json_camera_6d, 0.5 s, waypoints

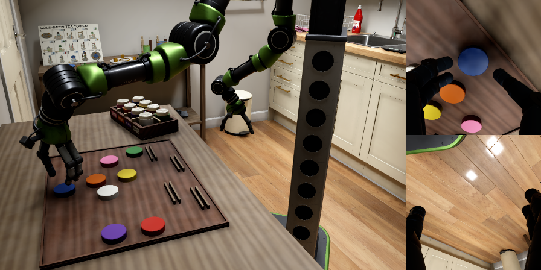R 163 -27 1718, 8 85 52, -93 -12 34, 126, tips 0 -75 146, 12 74 147, -12 74 147. L -345 96 874, 3 93 37, -87 -16 47, 53, tips 0 35 146, 12 -35 146, -12 -34 146. Base. Camera 1308, 0 -92 -39
{"right": {"position": [0.163, -0.027, 1.718], "rotation": [-0.351, 0.508, -0.787, -0.933, -0.121, 0.339], "gripper": 0.126, "thumb": [0.000, -0.075, 0.146], "index": [0.012, 0.074, 0.147], "middle": [-0.012, 0.074, 0.147]}, "left": {"position": [-0.345, 0.096, 0.874], "rotation": [-0.493, 0.339, -0.801, -0.869, -0.158, 0.468], "gripper": 0.053, "thumb": [0.000, 0.035, 0.146], "index": [0.012, -0.035, 0.146], "middle": [-0.012, -0.034, 0.146]}, "base": [0.000, 0.000, 0.000]}

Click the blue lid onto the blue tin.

{"right": {"position": [0.163, -0.027, 1.718], "rotation": [-0.351, 0.507, -0.787, -0.933, -0.121, 0.339], "gripper": 0.126, "thumb": [0.000, -0.075, 0.146], "index": [0.012, 0.074, 0.147], "middle": [-0.012, 0.074, 0.147]}, "left": {"position": [-0.346, 0.128, 0.887], "rotation": [-0.502, 0.337, -0.797, -0.864, -0.161, 0.477], "gripper": 0.059, "thumb": [0.000, 0.038, 0.146], "index": [0.012, -0.038, 0.146], "middle": [-0.012, -0.037, 0.146]}, "base": [0.000, 0.000, 0.000]}
